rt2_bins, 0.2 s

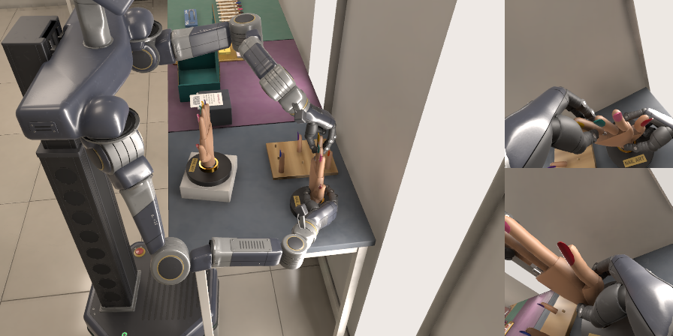R 572 -82 79, -12 98 -13, 99 12 1, 28, tips 15 26 124, 24 69 126, 6 69 125, -10 43 56, -22 41 51. L 570 -57 218, 2 -7 -100, -98 -20 -1, 7, tips 15 -35 124, 23 -56 126, 6 -58 125, -10 -43 56, -22 -42 51. Base. Camera 370 -1003 1046, 2 73 -69, 100 -2 0

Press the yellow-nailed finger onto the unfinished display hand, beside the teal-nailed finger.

0 128 128 128 128 128 128 220 128 128 128 128 128 128 128 128 128 128 128 128 128 128 128 127 127 128 129 127 128 255 128 128 128 128 128 128 128 128 128 128 128 128 128 128 128 128 128 128
